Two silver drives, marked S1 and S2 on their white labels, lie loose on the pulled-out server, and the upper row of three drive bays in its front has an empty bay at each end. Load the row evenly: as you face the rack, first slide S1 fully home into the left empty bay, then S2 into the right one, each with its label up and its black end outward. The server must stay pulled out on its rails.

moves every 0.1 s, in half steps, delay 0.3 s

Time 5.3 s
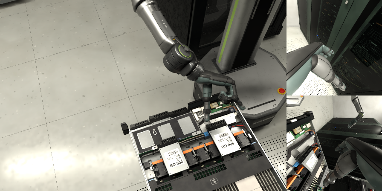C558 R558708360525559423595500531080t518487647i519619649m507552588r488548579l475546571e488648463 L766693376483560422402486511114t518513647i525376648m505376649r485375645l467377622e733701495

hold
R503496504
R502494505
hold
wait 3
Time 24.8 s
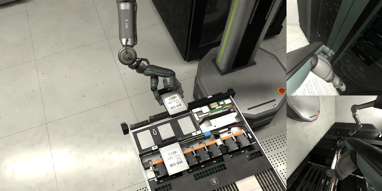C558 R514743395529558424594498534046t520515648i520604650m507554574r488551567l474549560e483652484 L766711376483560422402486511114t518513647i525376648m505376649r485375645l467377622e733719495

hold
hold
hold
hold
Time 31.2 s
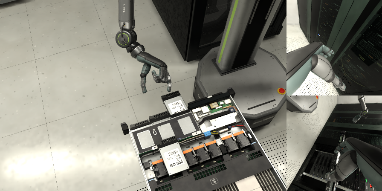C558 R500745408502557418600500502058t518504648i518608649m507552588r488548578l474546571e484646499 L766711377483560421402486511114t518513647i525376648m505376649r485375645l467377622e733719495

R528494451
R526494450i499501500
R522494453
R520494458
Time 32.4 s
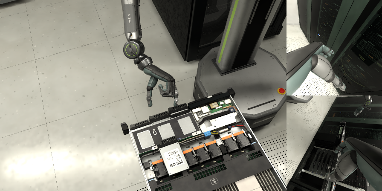C558 R507744390498557418600500498058t518504648i518607649m507552588r488548578l474546571e484651491 L766711376483560422402486511114t518513647i525376648m505376649r485375645l467377622e733719495

hold
R495498506
R484498510
R468498507
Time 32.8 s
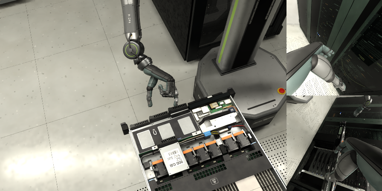C558 R507744390499557418600500498058t518504648i518607649m507552588r488548578l474546571e484651491 L766711377483560422402486511114t518513647i525376648m505376649r485375645l467377622e733719495

R454498498
R448498488
R449498482
R460498481
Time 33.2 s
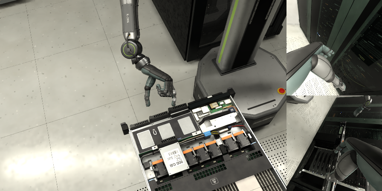C558 R504744391499557418600500498058t518504648i518607649m507552588r488548578l474546571e483651491 L766711376483560422402486511114t518513647i525376648m505376649r485375645l467377622e733719495

R476496482
R493496488
R503496493
R507498499
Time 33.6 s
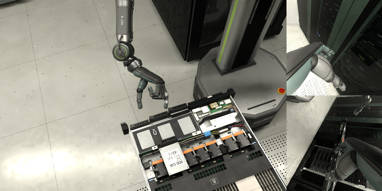C558 R496744388499557418600500498058t518504648i518607649m507552588r488548578l474546571e483651487 L766711376483560422402486511114t518513647i525376648m505376649r485375645l467377622e733719495

R511498501
R510498502
R512498503
R511498505
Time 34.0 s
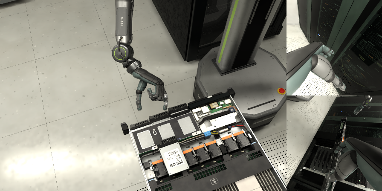C558 R496744386498557418600500498058t518504648i518607649m507552588r488548578l474546571e483651486 L766711376483560422402486511114t518513647i525376648m505376649r485375645l467377622e733719495

R511498505
R512498503
R513496504
R516496503
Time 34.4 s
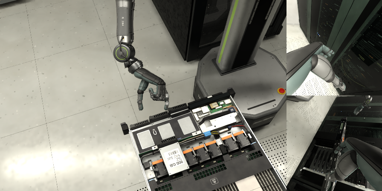C558 R498744387498557418600500498057t518504648i518605649m507552588r488548578l474546571e483651487 L766711376483560422402486511114t518513647i525376648m505376649r485375645l467377622e733719495

R520496505i500505500
R523496507i500507500
R522498506
R515498505
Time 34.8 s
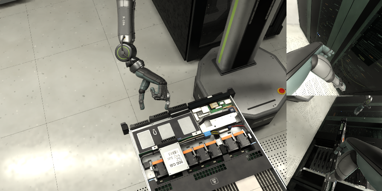C558 R499744387498557418600500498056t518504648i518604649m507552588r488548578l474546571e483651487 L766711376483560422402486511114t518513647i525376648m505376649r485375645l467377622e733719495

Ri500499500
Ri500498500
hold
hold
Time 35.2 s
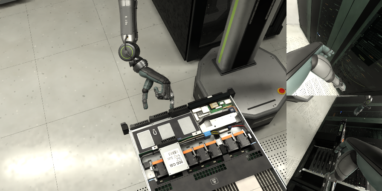C558 R502744388498557418600500498059t518504648i518610649m507552588r488548578l474546571e483651488 L766711377483560422402486511114t518513647i525376648m505376649r485375645l467377622e733719495

hold
R503498499
R503498493
R500498491
R493496492
R487496494
R487496496i500499500
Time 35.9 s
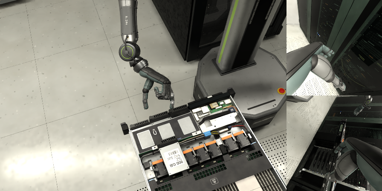C558 R503744387498557418600500498058t517504648i518608649m507552588r488548578l474546571e483652488 L766711376483560422402486511114t518513647i525376648m505376649r485375645l467377622e733719495

R488498497
R489498499
R490498502
R492498503
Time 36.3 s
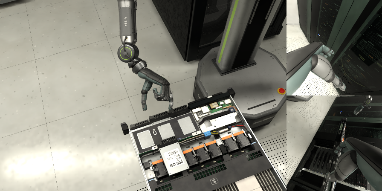C558 R501744386498557418600500498058t517504648i518608649m507552588r488548578l474546571e483652487 L766711376483560422402486511114t518513647i525376648m505376649r485375645l467377622e733719495

Ri500498500
Ri500496500
hold
Ri500494500
